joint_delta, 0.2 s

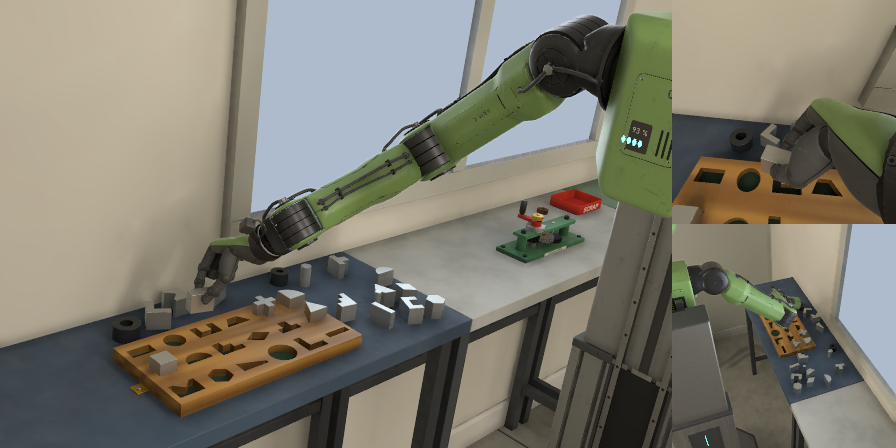R joints -15 49 85 -60 128, 385 -598 105, 46 -12 -88, -20 -98 3, 8, tips 16 31 124, 16 62 125, 7 45 63, -10 44 56. Torso joints 903. Camera 1181 477 786, -67 -65 -37, -73 68 12

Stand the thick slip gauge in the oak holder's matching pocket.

R614453404555366492t502517495i502484494m500500500r500500500
